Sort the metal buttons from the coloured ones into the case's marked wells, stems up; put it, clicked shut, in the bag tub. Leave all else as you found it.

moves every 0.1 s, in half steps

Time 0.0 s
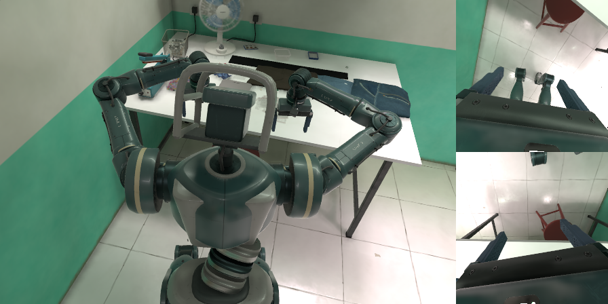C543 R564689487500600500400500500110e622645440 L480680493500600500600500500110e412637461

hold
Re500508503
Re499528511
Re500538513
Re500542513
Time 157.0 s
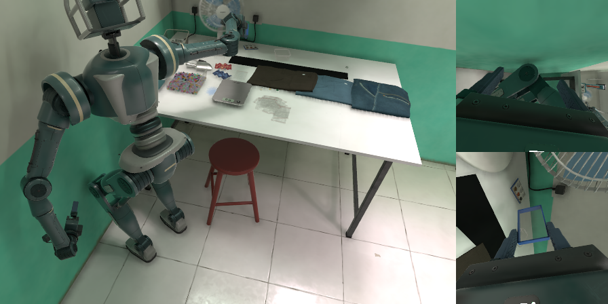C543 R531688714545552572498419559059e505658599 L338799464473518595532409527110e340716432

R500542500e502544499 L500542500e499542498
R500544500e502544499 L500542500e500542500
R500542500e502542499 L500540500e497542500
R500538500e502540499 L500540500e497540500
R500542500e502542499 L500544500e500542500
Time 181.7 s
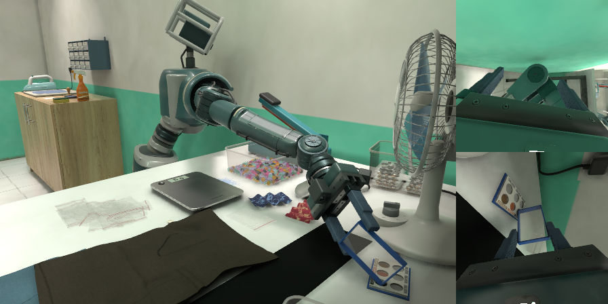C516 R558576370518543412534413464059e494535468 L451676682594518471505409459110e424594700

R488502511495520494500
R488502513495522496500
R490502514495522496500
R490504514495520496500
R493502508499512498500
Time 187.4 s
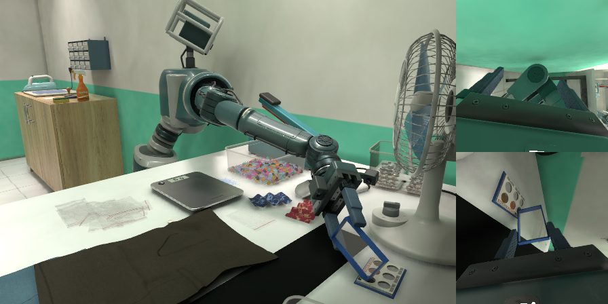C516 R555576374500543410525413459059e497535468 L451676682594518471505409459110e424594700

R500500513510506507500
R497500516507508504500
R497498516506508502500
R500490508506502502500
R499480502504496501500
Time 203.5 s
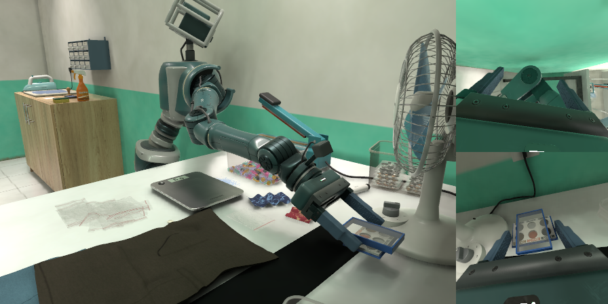C516 R563574374565547440432500427089e485546469 L451666682594518471505409459110e424584702

R500456500e498458499 L500458500e500458500
R500460500e500462500 L500462500e501462498
R500460500e498462499 L500460500e501460498
R500462500e500460500 L500460500e501460498
R500464500e500460500 L500462500e500462494
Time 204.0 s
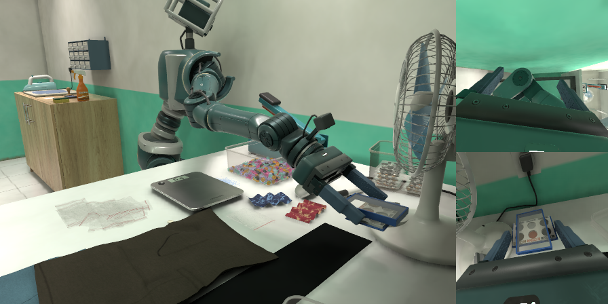C516 R563564374565547440432500427089e485535469 L451656682594518471505409459110e424573702

R500474500e501466502 L500474500e501474484
R500488500
hold
hold
hold
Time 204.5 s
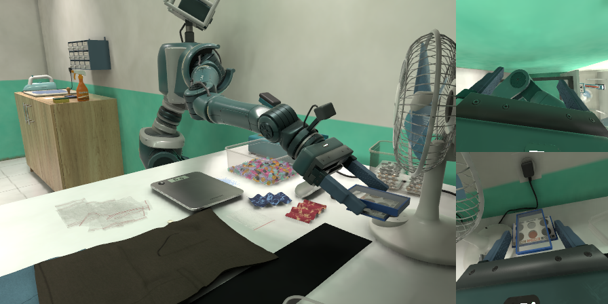C516 R563559374565547440432500427089e485531469 L451651682594518471505409459110e424570700

hold
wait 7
B499501500
B495504498
B487510496
B478517493
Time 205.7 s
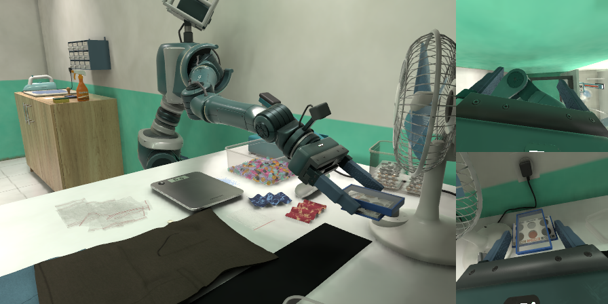C516 R559560374564547440432500427089e482531470 L449651683594518470505409459110e422570701

B470524490
B464529488
B459533487
B457534487
B456534486
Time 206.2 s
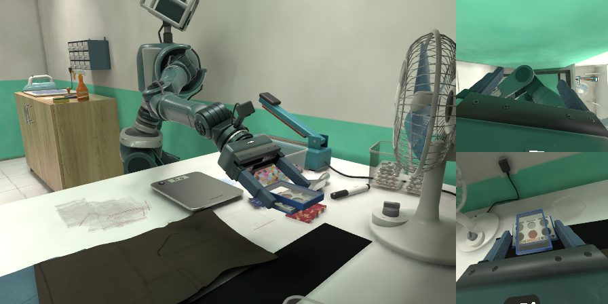C516 R526559379562547437428500430089e453531478 L429651693592518466503409459110e403570712

B458533486
B461531488
B466527489
B473522491
B481515494
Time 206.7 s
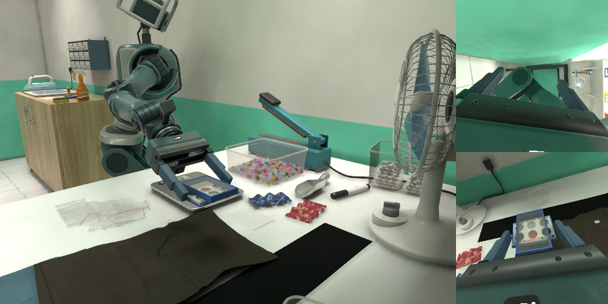C516 R494559385559547434426500433089e424531488 L411651702591518462501409459110e385570723

B489508497
hold
hold
hold
hold
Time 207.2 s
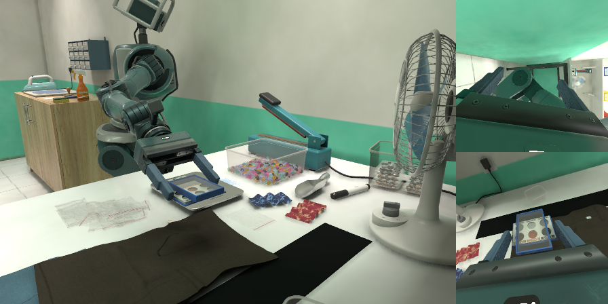C516 R488559386558547434425500434089e421531489 L408651704590518461501409459110e382570725

hold
hold
hold
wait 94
Re497484497
Re494468494
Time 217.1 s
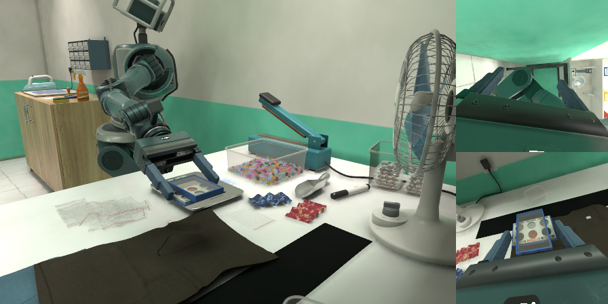C516 R488559386558547434425500434089e420529489 L408651704590518461501409459110e382570725

Re496464493
Re497466495
Re502468494
Re503468497
Re506472495
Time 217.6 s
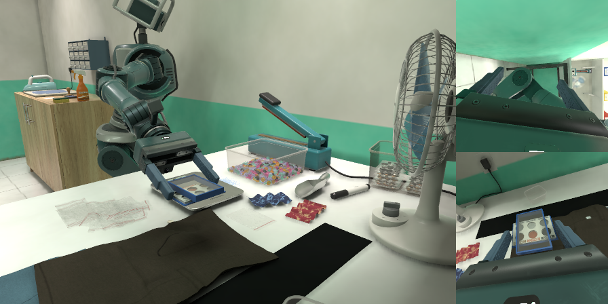C516 R488559386558547434425500434089e420520487 L408651704590518461501409459110e382570725

R500500500e504476499
Re507478498
Re506476500
R500500500e507480498
Re507484498
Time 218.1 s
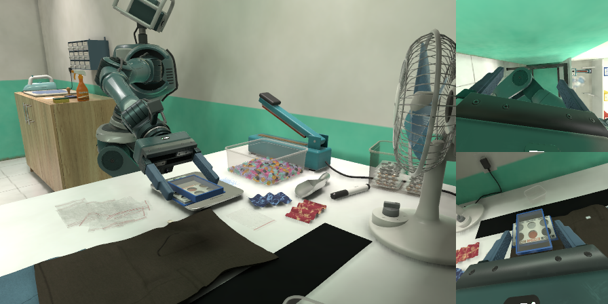C516 R488559386558547434425500434089e422514487 L408651704590518461501409459110e382570725

Re509482499 Le499500498
hold
Re510486501
Re515480500
hold
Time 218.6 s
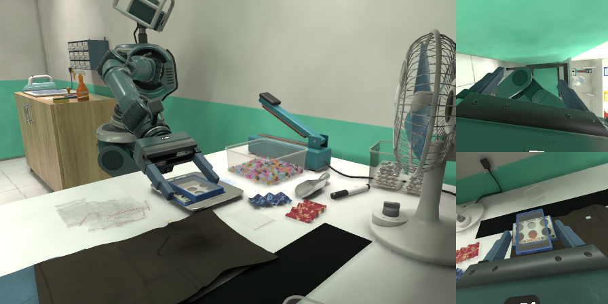C516 R488559386558547434425499434089e425510487 L407651704590518461501409459110e382570724

Re508490500
hold
hold
hold
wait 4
R501498502
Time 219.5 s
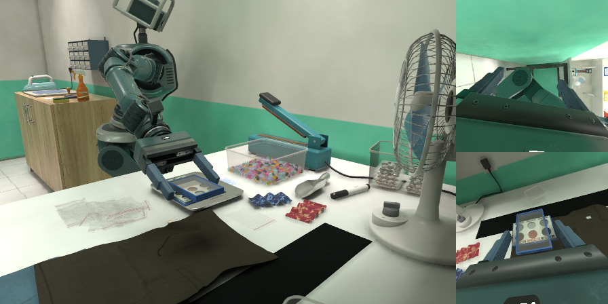C516 R488559386558547434425500434089e426509487 L408651704590518461501409459110e382570724

R507498512500494500500
R515500527500490500500
R523500547501484498500
R528498561500478500500
R534498579500472500500
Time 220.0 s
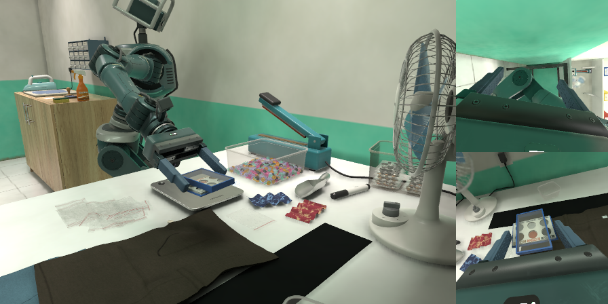C516 R492559395565547441433500426089e419506487 L408651704590518461501409459110e382570724

R540500596500468500500e456486507
R539500604500464500500e455488511
R537498605500464500500e462492509
R534500609501464498500e464494510
R530500607501464498500e468498509
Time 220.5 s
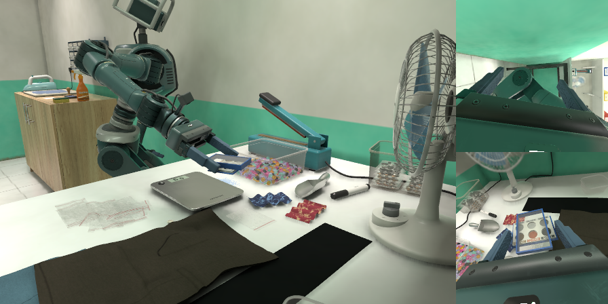C516 R502559423580547464459500409089e408503490 L408651704590518461501409459110e382570725

R526500608500464500500
R524500612500464500500
R519500615500464500500
R516500613500466500500
R511500614500466500500
